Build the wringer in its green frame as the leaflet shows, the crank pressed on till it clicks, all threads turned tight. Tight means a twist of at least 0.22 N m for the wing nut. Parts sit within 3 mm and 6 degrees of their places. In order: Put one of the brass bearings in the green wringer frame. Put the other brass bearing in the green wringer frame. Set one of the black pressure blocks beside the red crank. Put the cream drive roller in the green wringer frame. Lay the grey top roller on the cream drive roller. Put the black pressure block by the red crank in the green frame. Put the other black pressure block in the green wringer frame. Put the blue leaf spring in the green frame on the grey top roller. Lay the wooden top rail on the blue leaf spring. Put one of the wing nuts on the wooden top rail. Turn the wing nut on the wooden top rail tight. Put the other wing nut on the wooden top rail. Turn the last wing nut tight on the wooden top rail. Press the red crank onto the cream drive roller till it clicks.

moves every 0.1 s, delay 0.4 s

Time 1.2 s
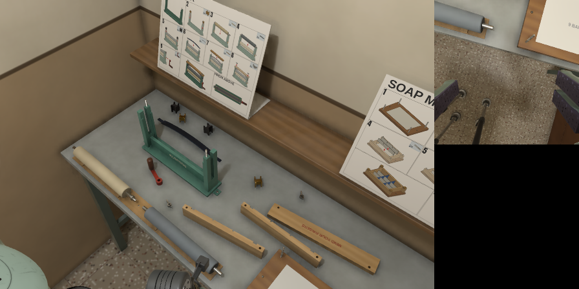C548 R488729326522595524589490455120e459701228

hold
B500502499
B499506497
B498512494
B496518491
B495524488
B495529485
B494533482
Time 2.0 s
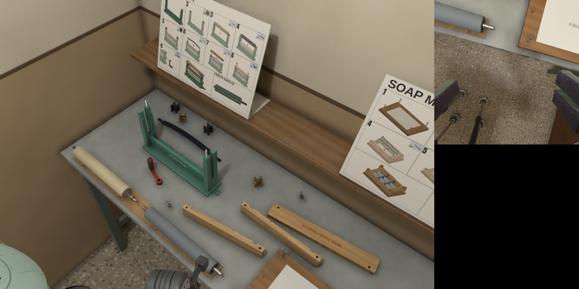C548 R487729327522595524588491454120e458701228

B494536481
B493538480
B493541478
B492543478
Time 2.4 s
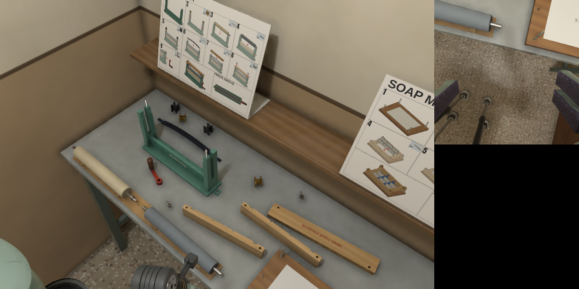C548 R481729329523595523587490451120e449701231

B492543478
B493542478
B493541478
B493538480
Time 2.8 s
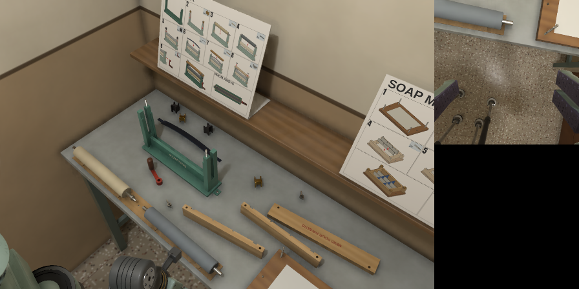C548 R470729332525595521583490446120e433701236

B494536482
B495531484
B495527486
B496522488
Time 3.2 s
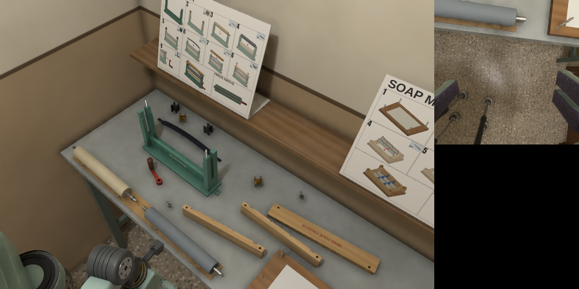C548 R459729337526595520580490440120e416701243

B497516491
B498510495
hold
hold
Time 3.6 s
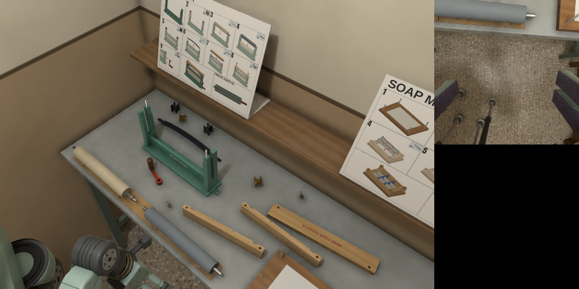C548 R452729340527595518577490437120e403701250

hold
hold
hold
R498497512502500499460
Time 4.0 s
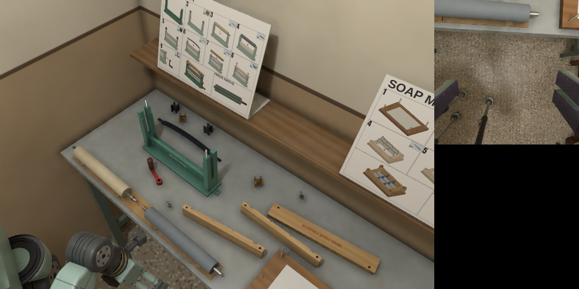C548 R450729342527595518576490436120e399701252

R497495525504500497460
R496492539506500496460
R495490547507500495460
R494488553509500495460
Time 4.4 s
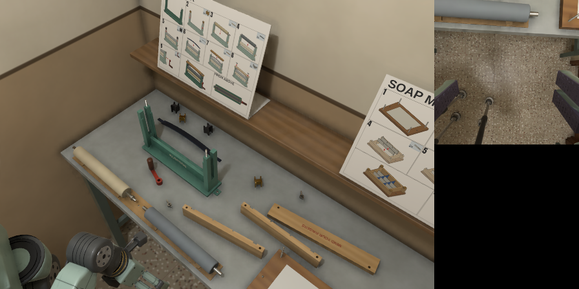C548 R450729342527594518576490436120e399701252

R494488553509500495460
R494489553509499495462e539483526
R494489552509499494500e555497531
R495489552509500494500e560502537
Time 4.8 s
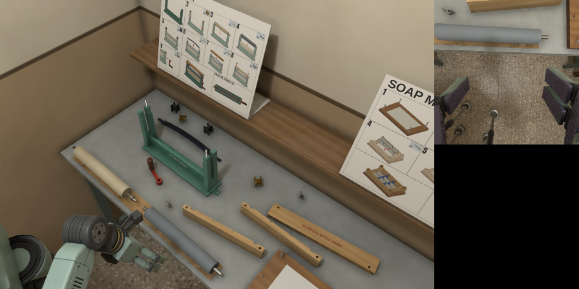C548 R448725359533591526575491435095e407693256

R494488552509500495500e558502545
R494488552509499495500e555504552
R494488553509499495500e551505557
R494489552509500495500e545506562
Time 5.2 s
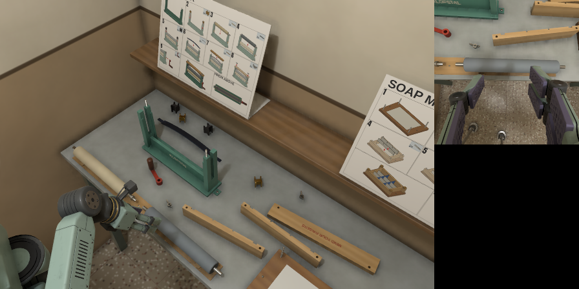C548 R446720382540584537575493434058e424685268

R494489552509500494500e538506564
R495488552509500494500e529504563
R494488551508500494500e521502561
R494488552508500494500e517505562
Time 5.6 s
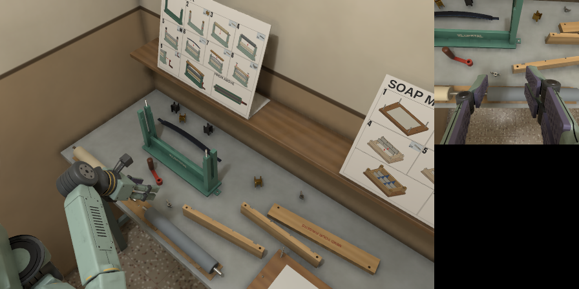C548 R443715404545576547575496434052e447686290

R494489551509500495500e510502556
R496491541507500496500e505502543
R497493529505500496500e504506533
R499496515e503507519
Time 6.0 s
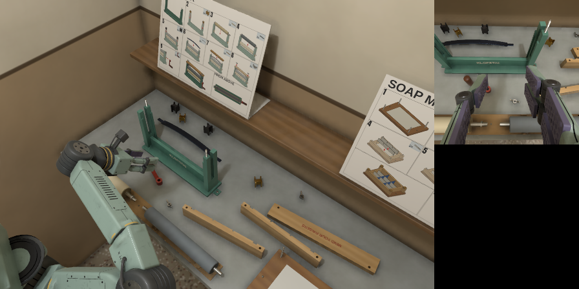C548 R441710426551566555574498433052e460687317

hold
hold
hold
hold
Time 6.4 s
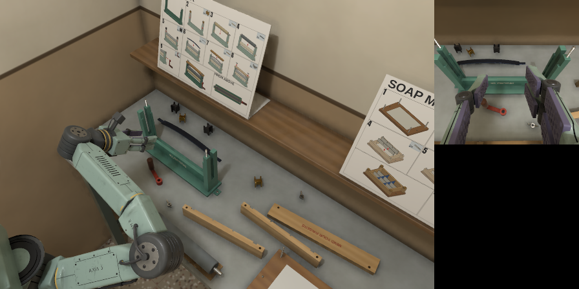C548 R439707442555558560574500433052e464689337

hold
R503507510500497500497
R506514521500494500497
R508522532500491500500
R509526539501489500500
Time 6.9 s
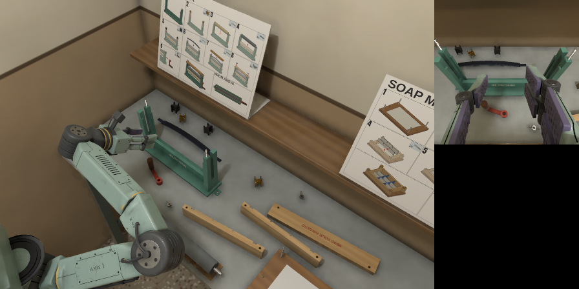C548 R439707442555558561574500433052e464689339

R511529543501488500500
R511529543500487500500
R511529544500487500500
R511528543501488500500
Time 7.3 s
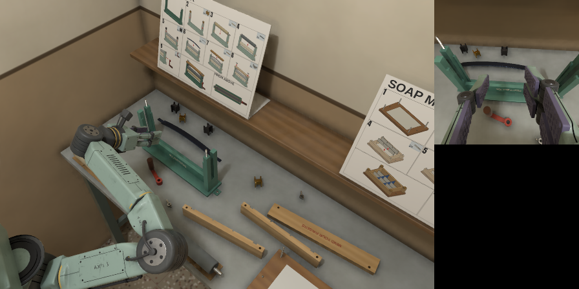C548 R441714453549558565580500441049e466694341

R511529543501488500500
R511529543501487500500
R511528542501487500500
R511529543501487500500
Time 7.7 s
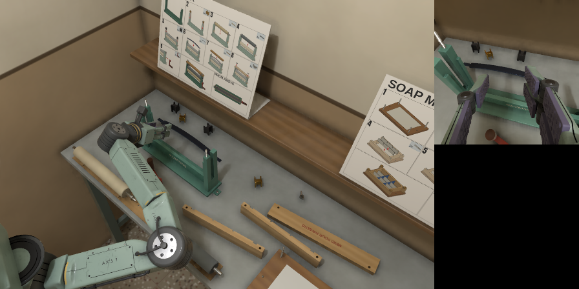C548 R446726471536558573590500456049e468704348

R511529543501488500500
R511529543501488500500
R511528542501488500500
R510527540501488500500
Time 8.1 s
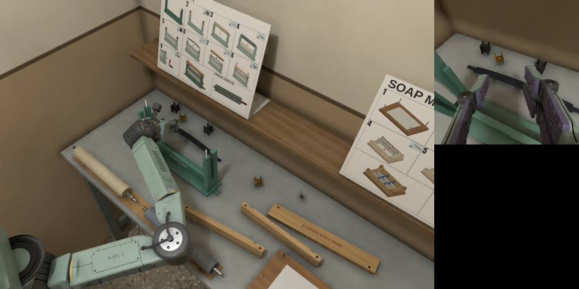C548 R451738489522558578596500473049e468715356

R508520531501491500500
R506513520501495500500
R503506509500498500500
R501502503500499500500
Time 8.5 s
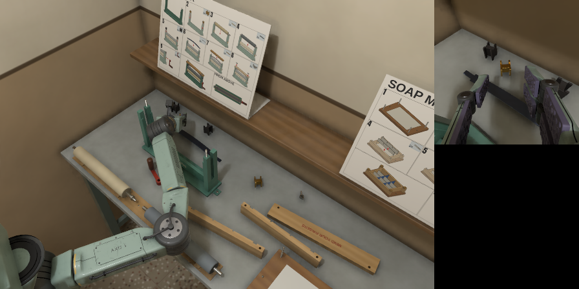C548 R456751508508558581600500490049e466723367

R500499501
hold
hold
hold
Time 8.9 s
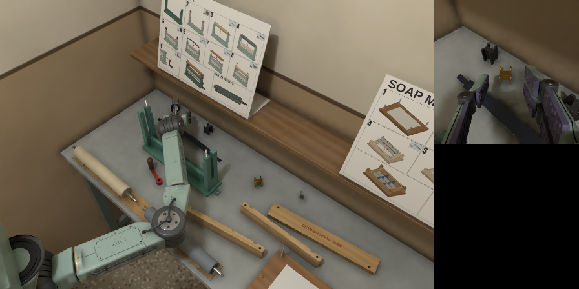C548 R458756515502558582600501497049e463727375

R500506506500500499491
R500512513500501499500
R499518520
R499520524500501500500
R499521523500501500500
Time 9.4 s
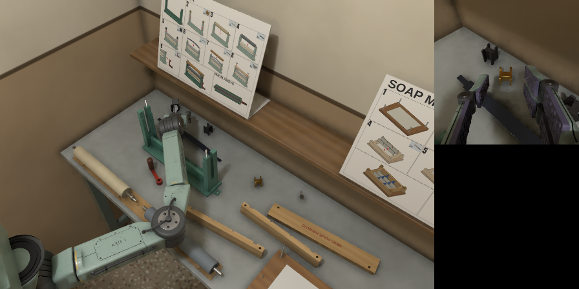C548 R458755515502557582600500498049e463727375

R500518520
R500513516
R500509510
R500505505
